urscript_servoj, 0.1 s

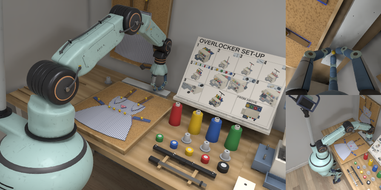R joints 6 52 63 1 56 -5, 621 -65 20, 0 0 -100, 100 -3 0, 15, tips 0 -15 147, 14 8 146, -14 8 147. Torso joints 262. Base. Camera -525 -574 668, 78 40 -49, 50 -86 9
servoj([0.1027, 0.9129, 1.1027, 0.0239, 0.9756, -0.0895])
rq_move(227)
set_thumb([0.000, -0.015, 0.147])
set_index([0.014, 0.008, 0.146])
set_middle([-0.014, 0.008, 0.147])
set_torso([0.262])
set_base([0.000, 0.000, 0.0000])

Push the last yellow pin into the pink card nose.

rq_move(244)
set_thumb([0.000, -0.010, 0.147])
set_index([0.010, 0.006, 0.146])
set_middle([-0.010, 0.006, 0.147])
